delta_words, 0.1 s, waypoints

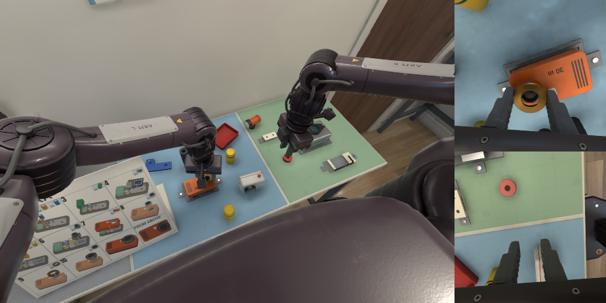R 190 552 360, 0 100 0, 31 0 -95, 25. L -73 654 310, 0 100 1, -100 0 4, 40. Base. Camera 717, 0 84 54, 100 0 0

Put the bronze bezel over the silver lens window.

R right 0 L down 3 tipaway 0 close 10 B500500500
